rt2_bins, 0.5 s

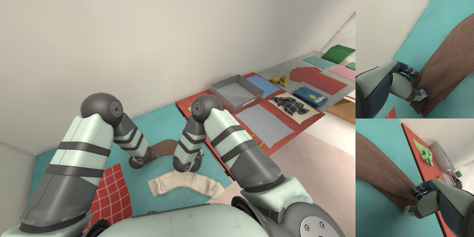R 363 -138 816, 1 1 -100, 82 -58 0, 38, tips 13 15 105, 18 66 106, 3 66 106, -12 66 103. L 413 158 819, -1 2 -100, -95 -32 0, 45, tips 13 -10 105, 17 -66 107, 3 -70 106, -12 -70 103. Base. Head -8 52. Camera 128 -10 1499, 61 -9 -79, -14 -99 0

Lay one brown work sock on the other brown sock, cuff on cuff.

0 128 127 128 128 128 128 76 128 130 128 128 127 127 127 133 127 129 128 128 129 128 128 128 128 128 69 128 126 128 128 128 128 128 127 128 129 126 128 128 128 128 128 128
